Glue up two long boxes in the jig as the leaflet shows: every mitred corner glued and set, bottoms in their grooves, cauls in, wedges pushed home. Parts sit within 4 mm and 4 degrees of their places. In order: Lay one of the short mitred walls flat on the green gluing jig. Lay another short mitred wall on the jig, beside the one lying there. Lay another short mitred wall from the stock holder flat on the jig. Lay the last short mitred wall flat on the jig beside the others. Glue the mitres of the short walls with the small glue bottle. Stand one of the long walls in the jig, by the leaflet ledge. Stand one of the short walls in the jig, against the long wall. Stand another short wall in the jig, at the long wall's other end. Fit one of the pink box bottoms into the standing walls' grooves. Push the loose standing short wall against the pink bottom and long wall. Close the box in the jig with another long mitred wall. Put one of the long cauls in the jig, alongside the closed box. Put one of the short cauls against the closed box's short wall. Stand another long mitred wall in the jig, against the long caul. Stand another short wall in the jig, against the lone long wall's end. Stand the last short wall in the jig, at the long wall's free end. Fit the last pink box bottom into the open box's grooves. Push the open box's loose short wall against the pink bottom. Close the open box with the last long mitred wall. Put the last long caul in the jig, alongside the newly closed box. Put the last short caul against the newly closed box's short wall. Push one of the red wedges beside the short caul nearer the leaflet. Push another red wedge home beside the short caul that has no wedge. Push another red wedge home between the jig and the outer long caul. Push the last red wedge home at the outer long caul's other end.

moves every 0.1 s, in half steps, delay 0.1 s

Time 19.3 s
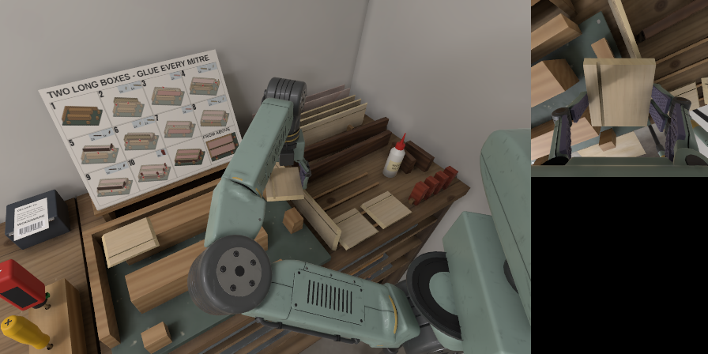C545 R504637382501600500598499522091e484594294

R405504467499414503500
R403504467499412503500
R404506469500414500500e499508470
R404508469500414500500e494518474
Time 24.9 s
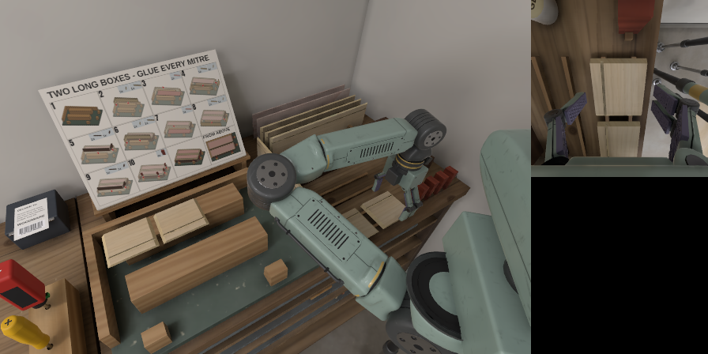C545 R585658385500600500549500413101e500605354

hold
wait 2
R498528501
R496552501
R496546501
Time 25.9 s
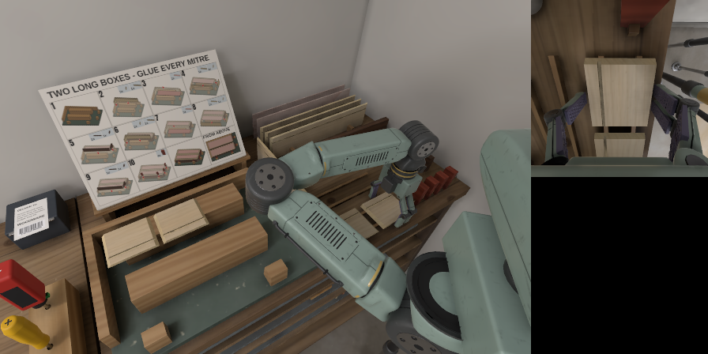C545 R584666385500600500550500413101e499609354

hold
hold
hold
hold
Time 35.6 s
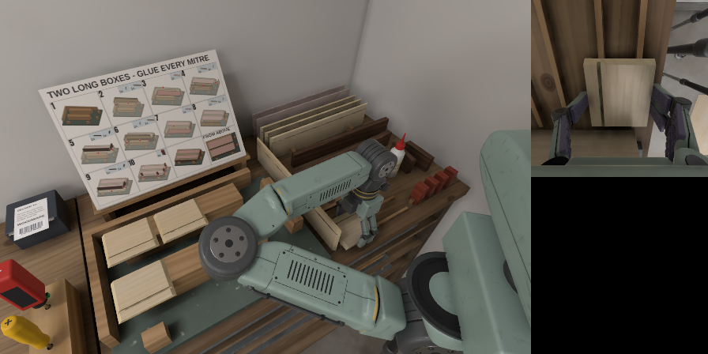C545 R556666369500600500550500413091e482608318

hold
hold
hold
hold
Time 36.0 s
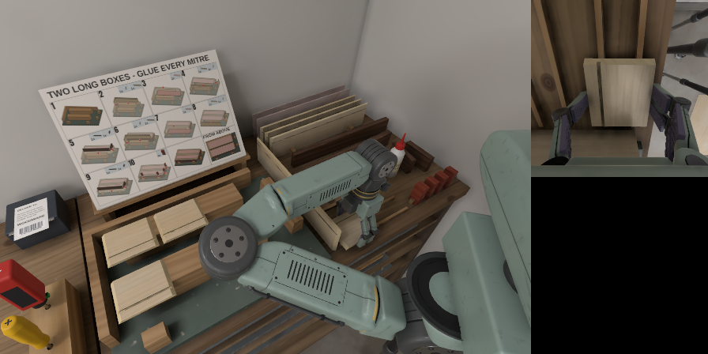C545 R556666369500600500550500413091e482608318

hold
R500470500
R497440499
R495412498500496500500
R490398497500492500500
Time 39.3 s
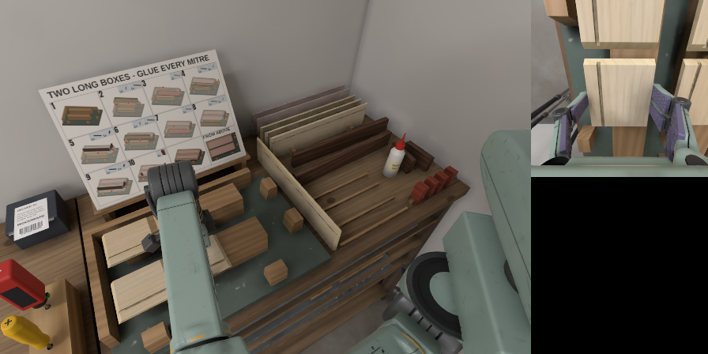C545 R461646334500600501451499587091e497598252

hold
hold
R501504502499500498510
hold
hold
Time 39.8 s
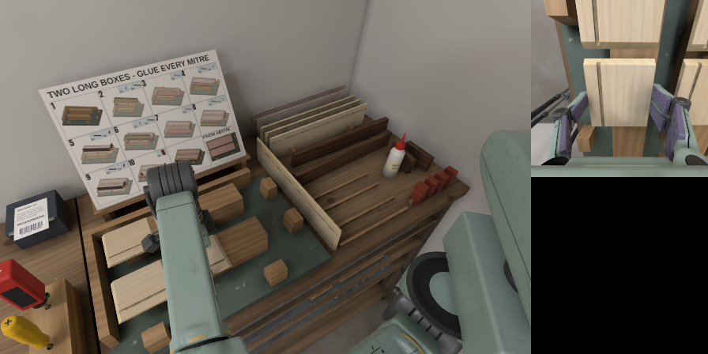C545 R461646334500600500450500587095e497598252

hold
hold
hold
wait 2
R500484500
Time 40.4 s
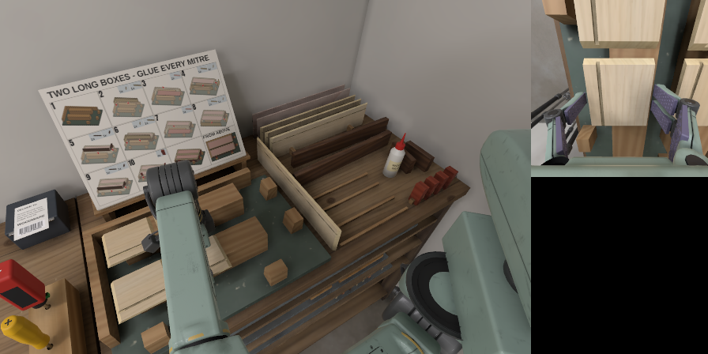C545 R461646334500600500450500587101e496598252

R503468501502500495460
R506452504513500478460
R511448506523500461460
R515456511529500450463
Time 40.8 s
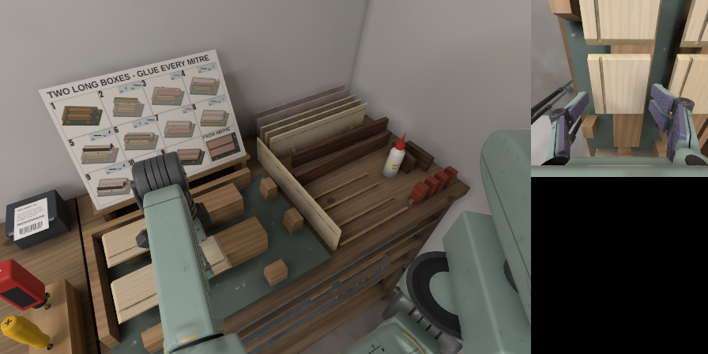C545 R462637335514599508450500587087e496599253

R520468513531500447500
R526478518530502445500
R529482519530502445500e481548506
R535484523530500445500e487540501
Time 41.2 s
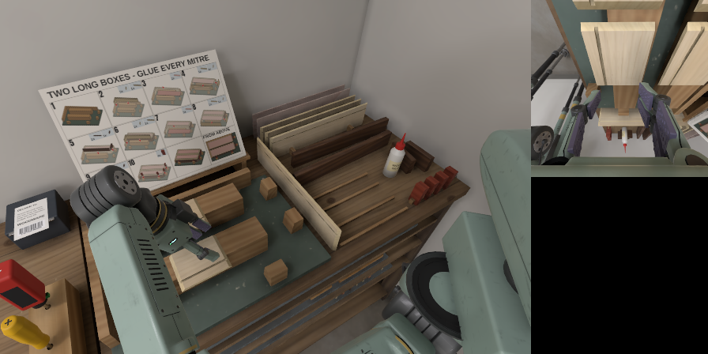C545 R467632338549583528451500587058e491609254

R540484525530498445500e490552496
R546486529531500447500e488568496
R553488535532500444500
R565488543531500447500
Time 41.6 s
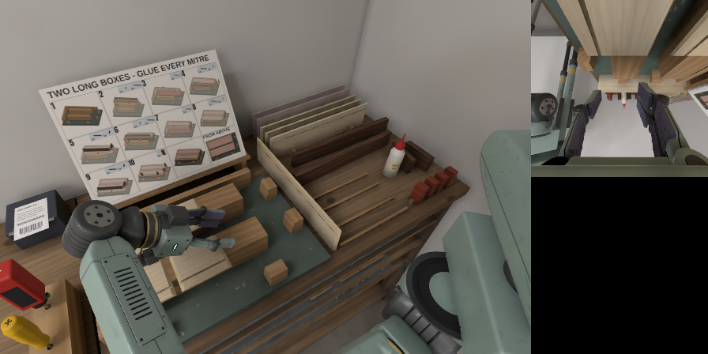C545 R476629344575551542451500587058e489621253

R574490550528500450500
R584492555518500469500
R590496559507500486500
R595496561
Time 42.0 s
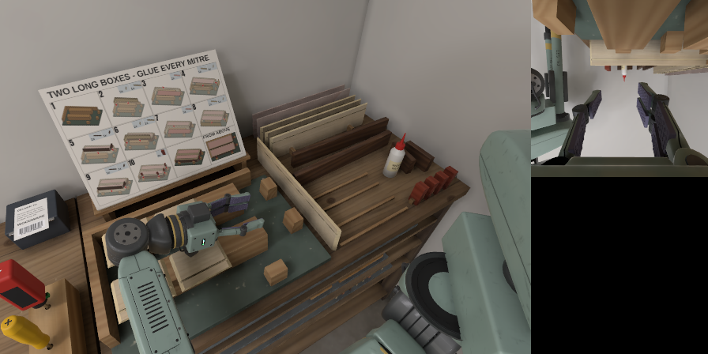C545 R493627355584526547451500587058e489633252

R596500563
R597502565
R597502565
R599504564
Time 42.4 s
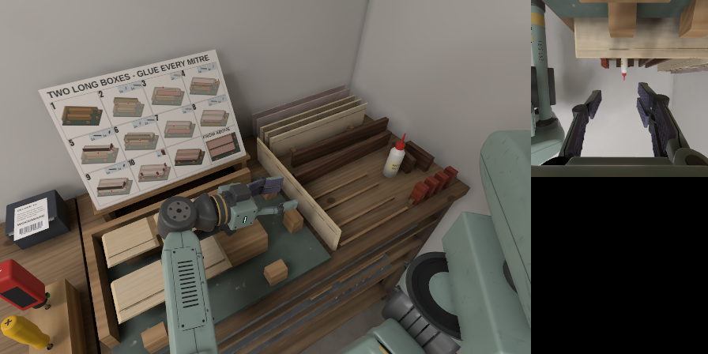C545 R513627368584526547451500587058e487632255

R599506564
R599506564
R596508563
R596510563
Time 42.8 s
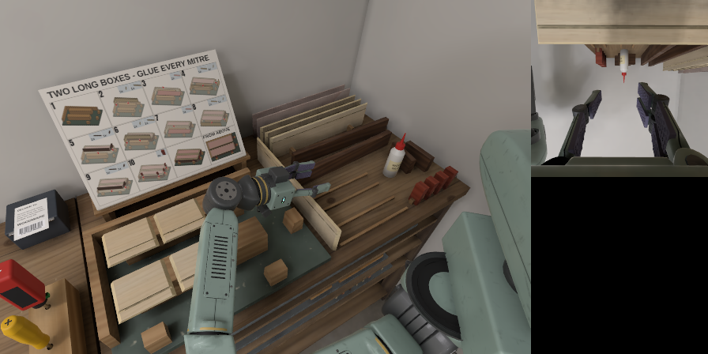C545 R532628381584526547451500587058e483629264

R596512563
R597512565
R599514564
R596516563
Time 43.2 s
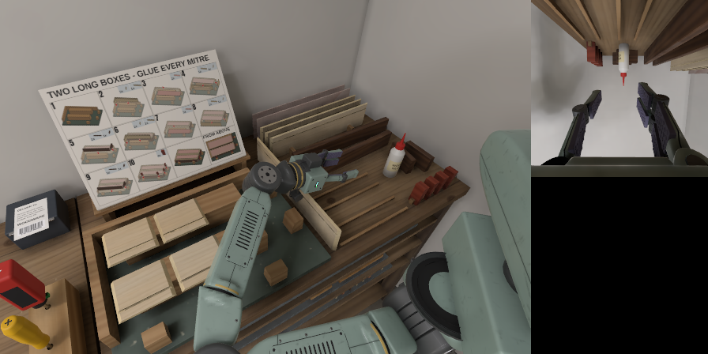C545 R552630394585526547451500587058e479625279

R595520561
R593522562
R595528561
R591534561
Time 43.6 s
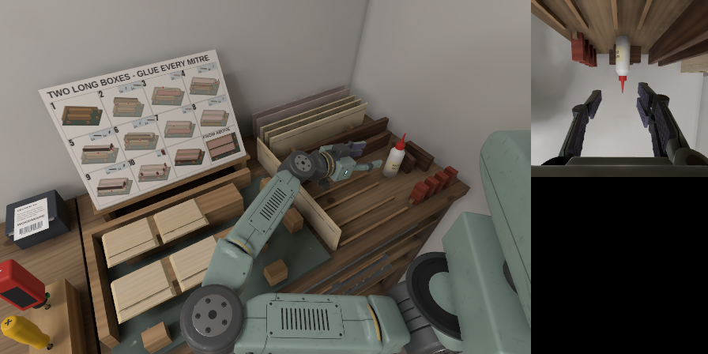C545 R571635407585526547451500587058e477620299

R588540560
R576556551
R558564537
R535552523
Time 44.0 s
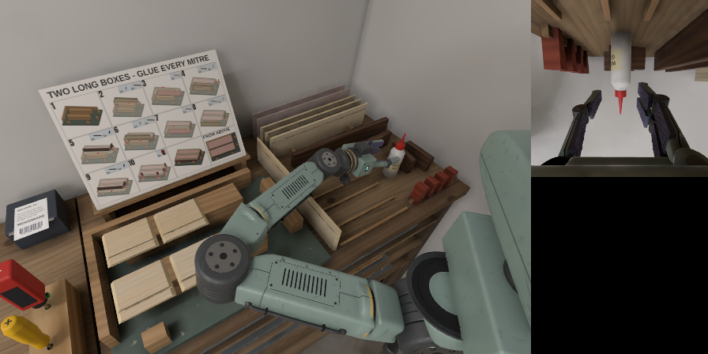C545 R588646418585526547451500587058e479620318

R515526511
R503508503
hold
hold
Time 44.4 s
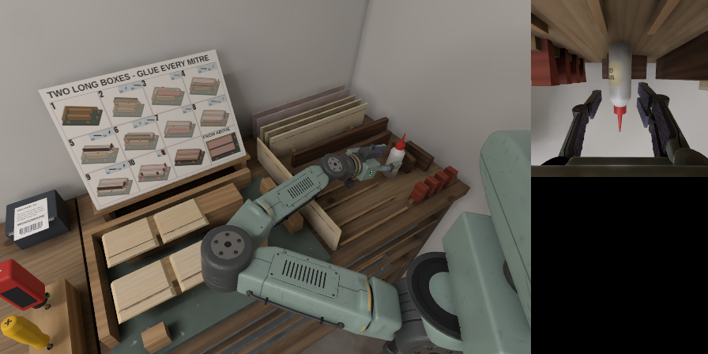C545 R589648419584526547451500587058e480621321

hold
hold
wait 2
R517506510
R537512522
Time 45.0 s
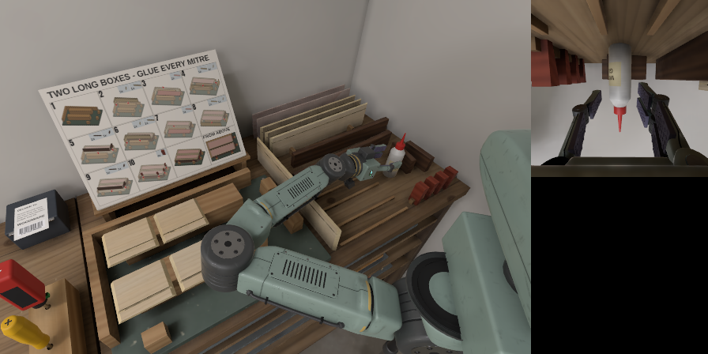C545 R591649420584526547451500587058e480621322

R550516528
R545514525
R528510517
hold
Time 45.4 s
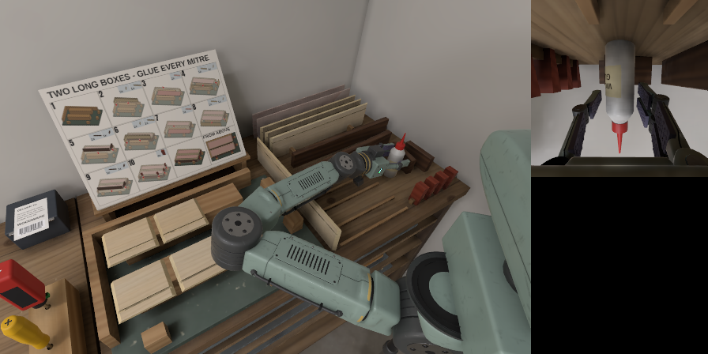C545 R599652424584526547451500587058e484620333

hold
R500500500
R500500500500500500476
hold
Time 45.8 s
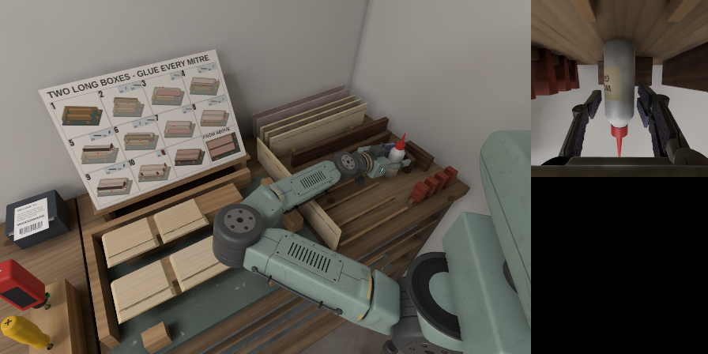C545 R599652425584526548451500587057e484620333

hold
hold
hold
hold
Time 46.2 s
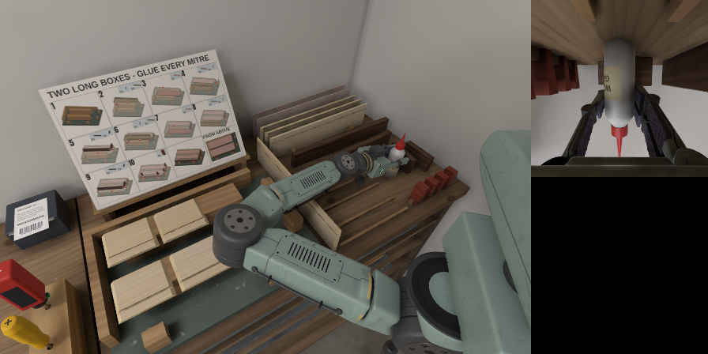C545 R599652425584526548451500587040e484620333

hold
R500500500500500500493
R500500500500500500504
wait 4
R500480500
R497458497501498502500
R477432485509496505500
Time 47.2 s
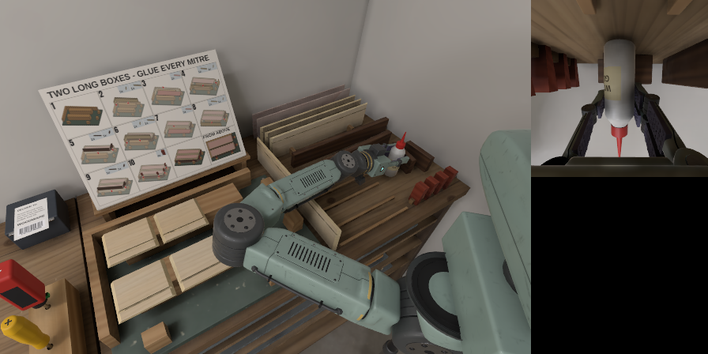C545 R598646424583527548450499587040e484616332

R453424469517494510500e486446426
R428438455524490516500e479456394
R416460445528488521500e480470374
R405476441529488525500
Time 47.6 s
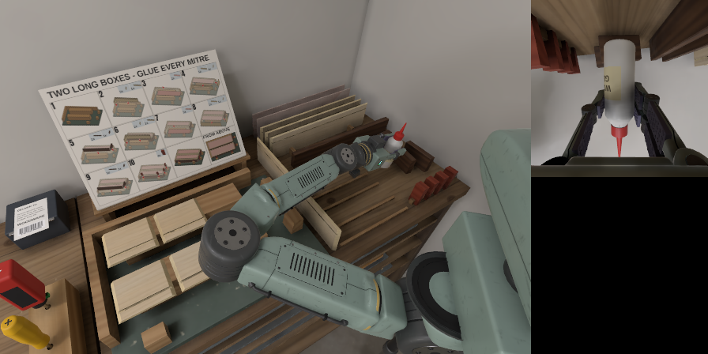C545 R586635416577527557446481582040e481606312

R402484438530488527500
R402488438531488529500
R402488438529486529500
R403488440527486530500
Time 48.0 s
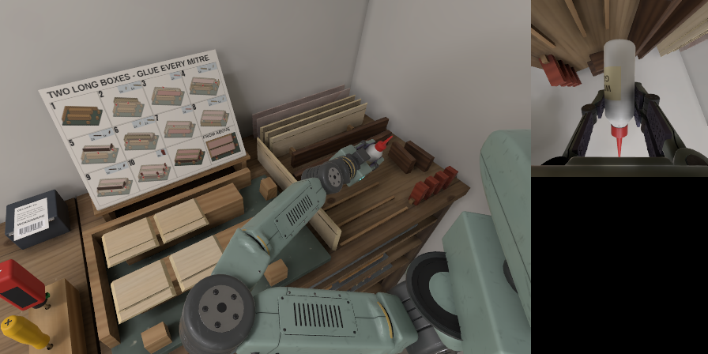C545 R566633403565529570445454570040e481606282

R400488438527488530500
R403488440525488531500e536560369
R403488440524488533500e546564376
R402486438522486534500e556568385
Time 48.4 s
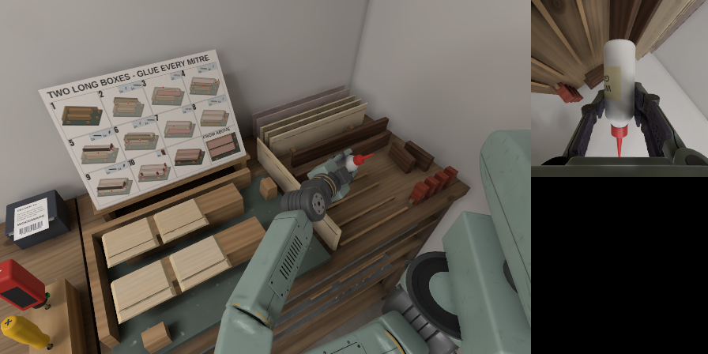C545 R546630390552528581452431555040e489615254

R400486437520486535500e561574394
R402488438518486536500e563574415
R403488440518488536500e563572426
R400486438517488538500e561572441
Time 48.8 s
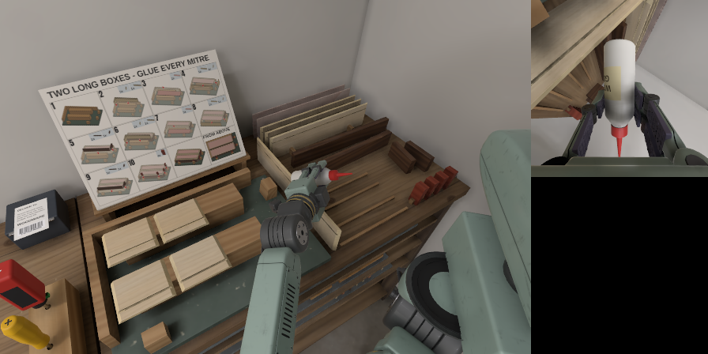C545 R526628377536528589468414540040e502630234

R400486438515486537500e558570451
R401488440513486538500e554560462
R400488438513486538500e550558469
R398486437512486541500
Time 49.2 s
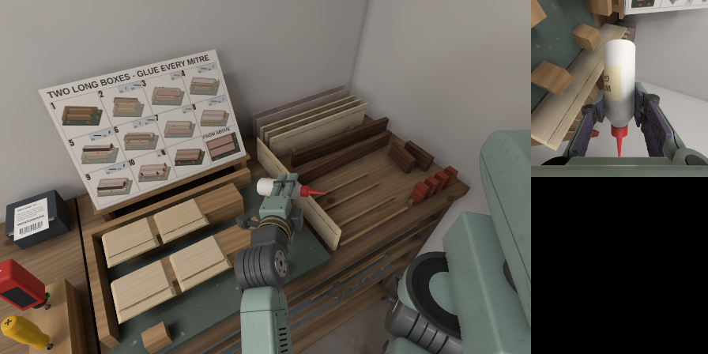C545 R506625364520526594489405529040e514643226

R400488437509484539500
R400488438507484540500
R399488435507484540500
R402490438505486539500
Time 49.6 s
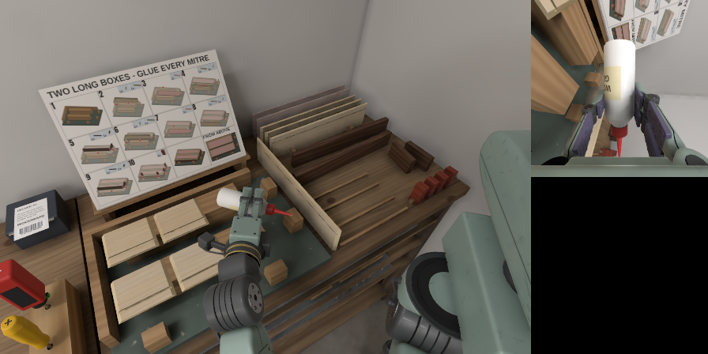C545 R486623351503524597514404523040e521652223

R400490437503484540500
R402490438501484540500
R401492436501484540500
R399492435499482541500
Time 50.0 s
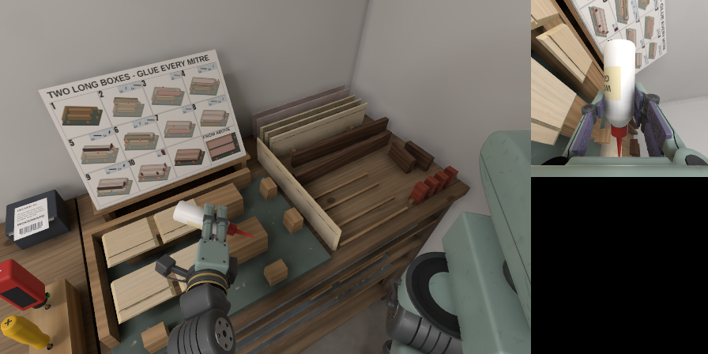C545 R465621338486521597538411525040e524658223

R402494438498482539500
R402494438496482538500
R402496438494482539500
R402498438491482538500
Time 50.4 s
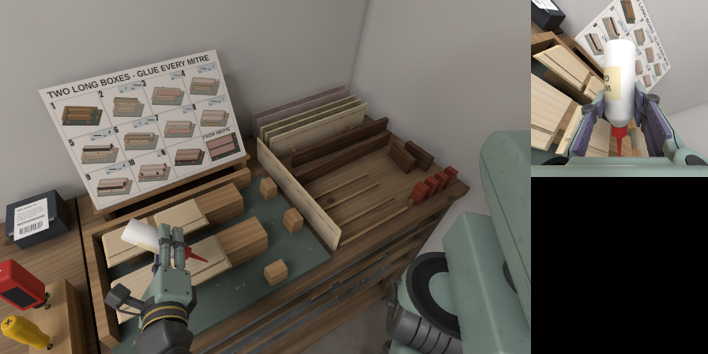C545 R442620323467517593560428534040e524661224

R401500436491480538500
R404506437491480538500
R404512437489480537500
R413526444489482532500
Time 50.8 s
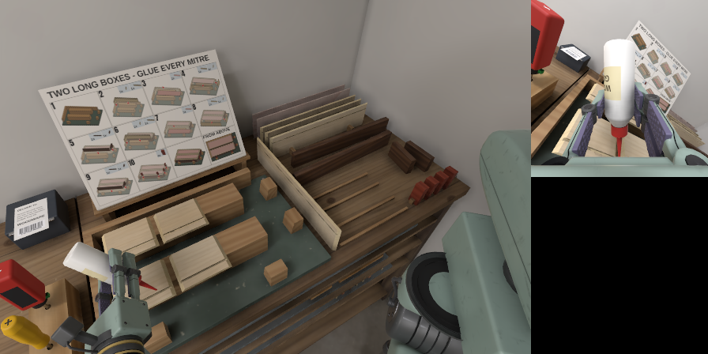C545 R423621310451513587571448547040e521664227

R428536453491484527500
R454532471494490517500
R480516487497494508500
R494502496
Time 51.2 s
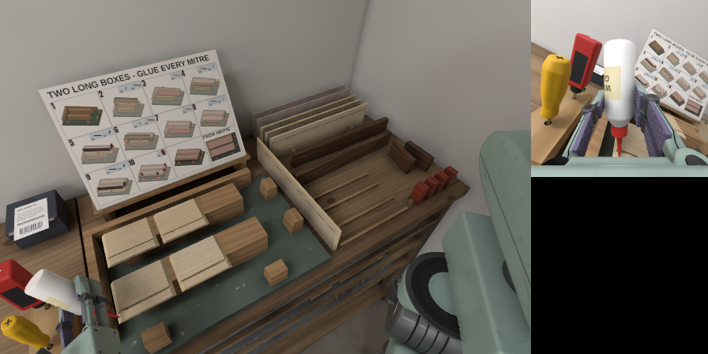C545 R414627305445510583573457553040e521668229

hold
hold
hold
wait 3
R500506500
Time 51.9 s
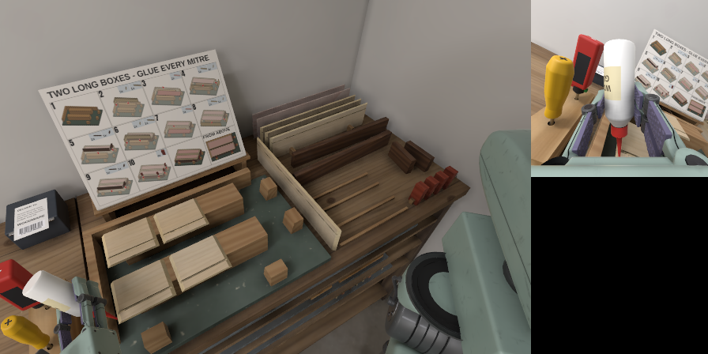C545 R414627305445510583573457554040e521668229

R501512502
R494510511
R487504522
R484500530
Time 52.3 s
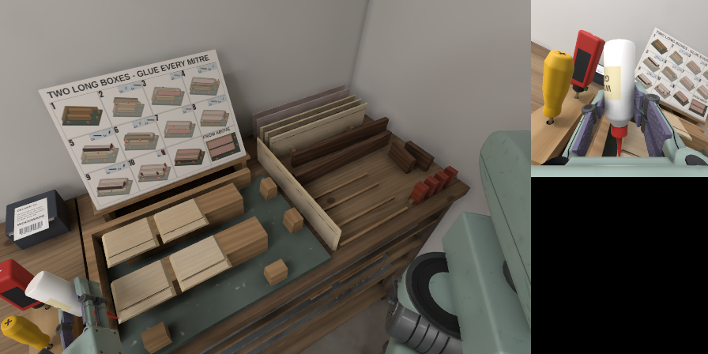C545 R413628307445510583573457554040e520669230

R485500532
R484500530
R483500528
R484500530
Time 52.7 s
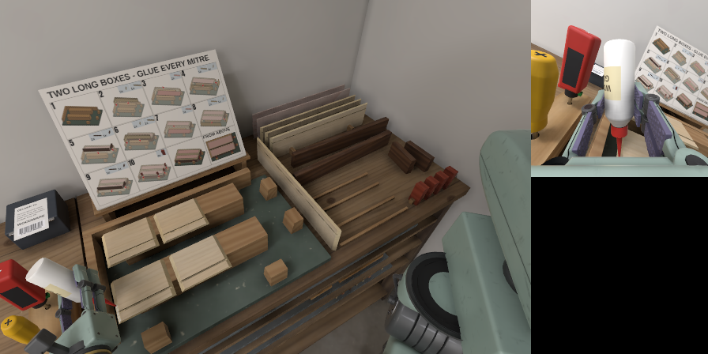C545 R409628313445511583573457554040e516667233

R485500527
R484498530
R483498528
R484498530
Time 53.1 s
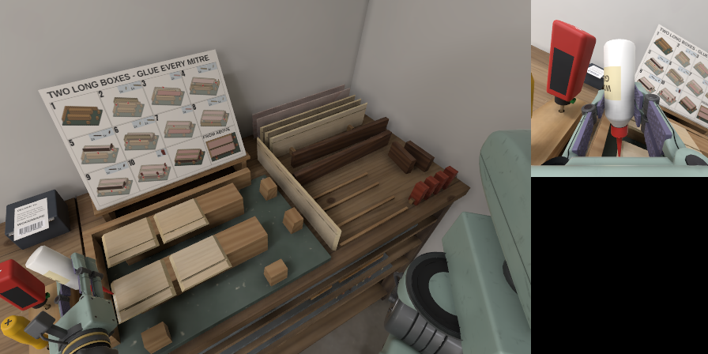C545 R406628319445511583573457554040e512666235

R484500530
R479500539
R475500546
R474500553
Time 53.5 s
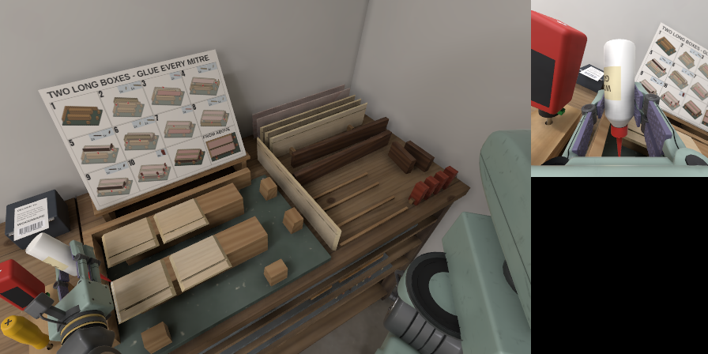C545 R401628328445511583573457554040e506663239

R473498552
R476498544
R481498533
R484500530
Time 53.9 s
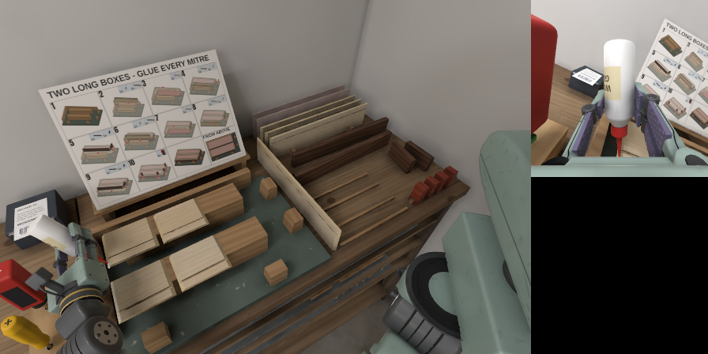C545 R397628336445511583573457554040e501661243

R483500528
R484500530
R485500527
R484500530
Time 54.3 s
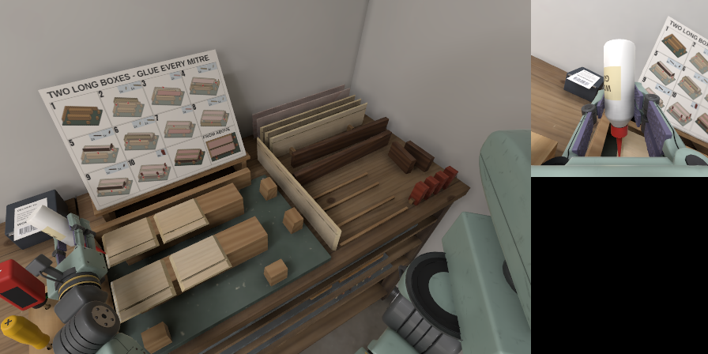C545 R393628342445510583573457554040e497659247

R483498528
R484498530
R485500527
R484500530
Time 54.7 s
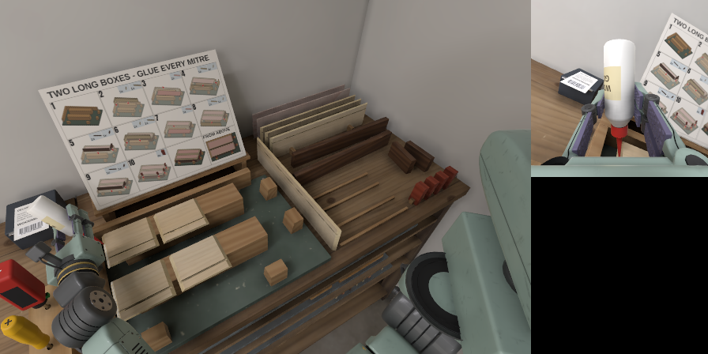C545 R390629349445510583573457554040e493657252

R485498527
R490490519
R501482508499502503500
R531478518496512517500
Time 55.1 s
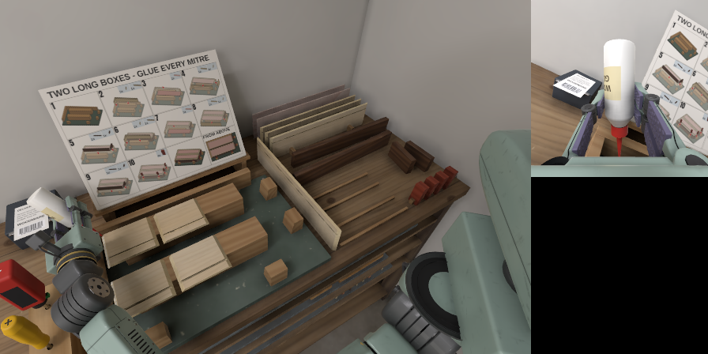C545 R388627352445510583573458554040e491655255

R561482534490524530500
R576488545487530537500
R578488544486532540500
R582492543488534539500
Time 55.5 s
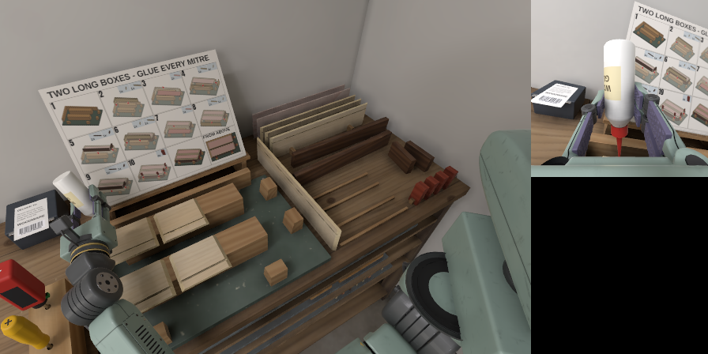C545 R402624360459506591589481541040e492660256

R583496542488534539500
R582500538487532537500
R584504538485532538500
R580508533487530537500
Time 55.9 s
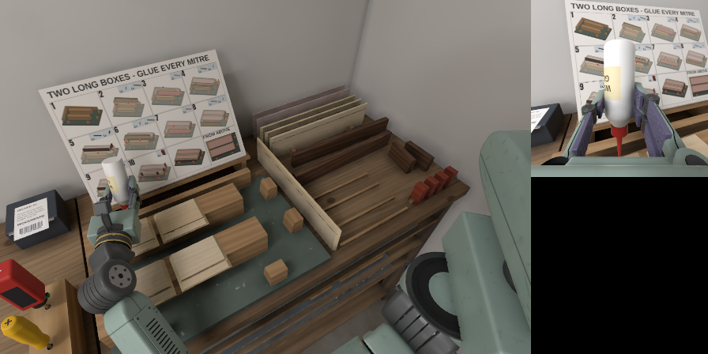C545 R419624368479507598597511520040e492665259

R574510529490528534500
R549508519494520522500
R523504510496512510500
R506502504
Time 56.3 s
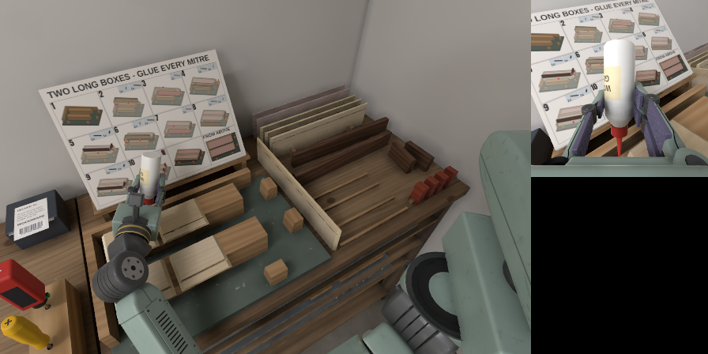C545 R429625373492510599596528505040e492667261

hold
hold
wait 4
R499506498
R501510497
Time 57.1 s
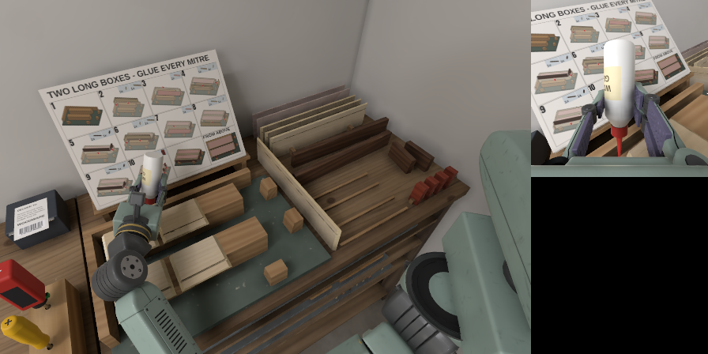C545 R430626373492510599596528504040e492667261

R507510486
R515504477
R516500470
R517498472
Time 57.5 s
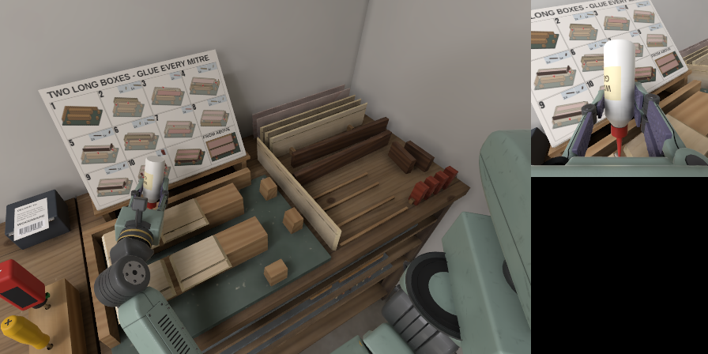C545 R431627369492510599596528505040e495669258

R517498472
R517500472
R516500470
R518500469
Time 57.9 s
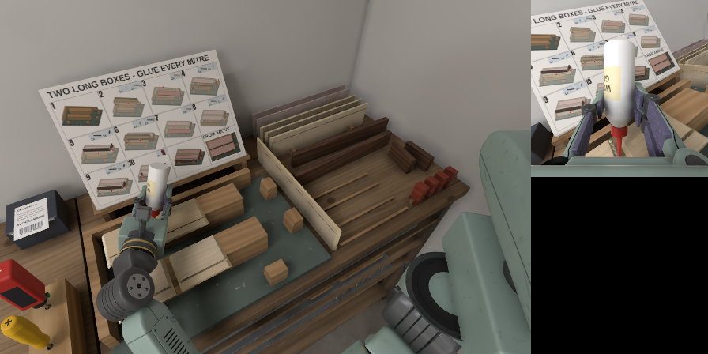C545 R435627364492510599596528505040e498671254

R519498471
R517498472
R517498472
R517500467
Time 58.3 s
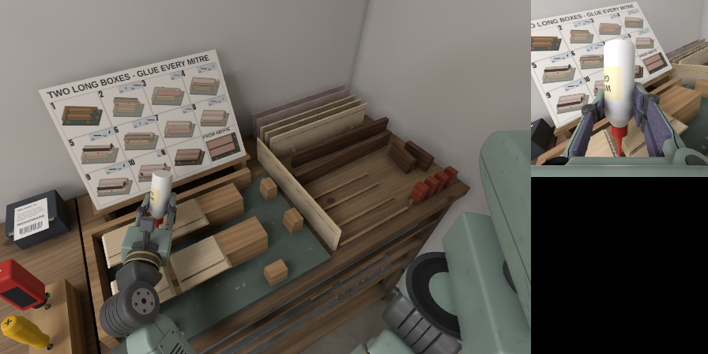C545 R438627358492510599596528505040e502673251

R521500461
R524500452
R527498448
R527500448
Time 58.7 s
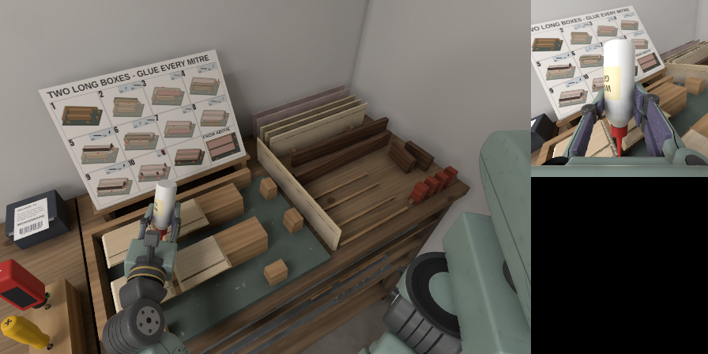C545 R444627348492510599596528505040e507676246

R524500456
R518500465
R516498470
R517498472
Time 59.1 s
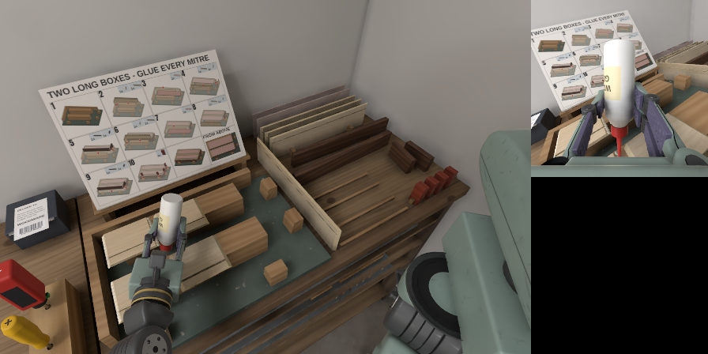C545 R448627340492510599596528505040e513678243

R517500472
R517500472
R517500472
R517498472
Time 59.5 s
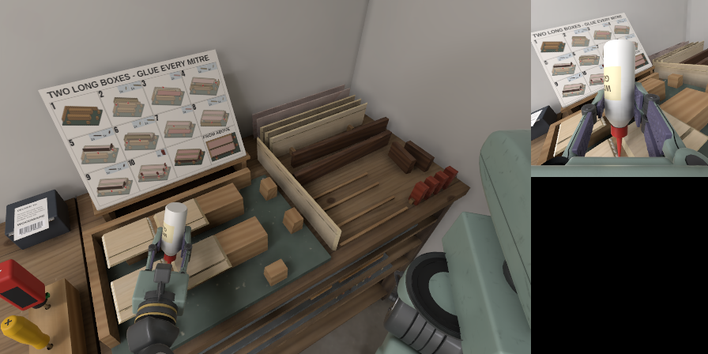C545 R451627334492510599596528505040e516680240

R516498470
R516500470
R518500469
R516498474
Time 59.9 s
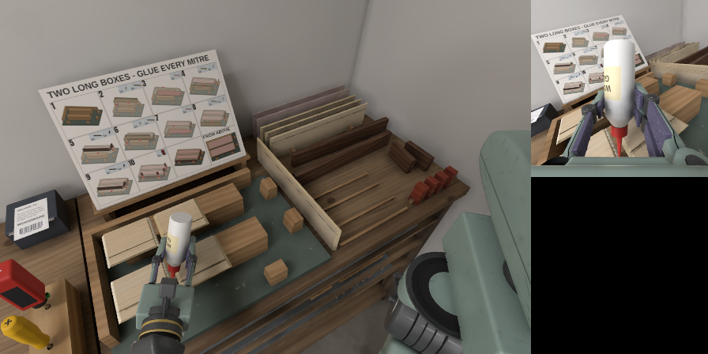C545 R454627328492510599596528505040e521681238

R510490483
R502482493501498497500
R488482498505490485500
R478486500510480470500
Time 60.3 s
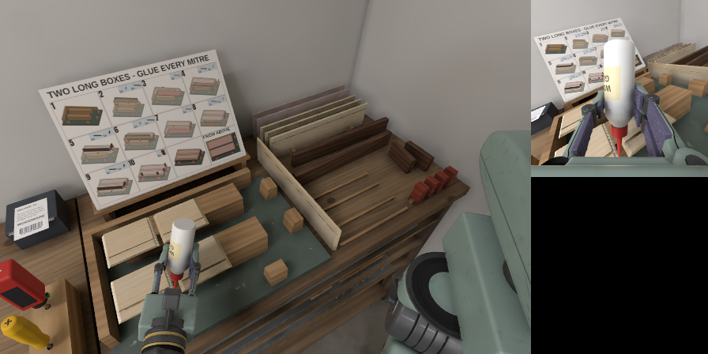C545 R456625325491510599596526506040e521680237

R471492497511472463500
R470494495512470461500
R471498492512472461500
R473502491512472461500
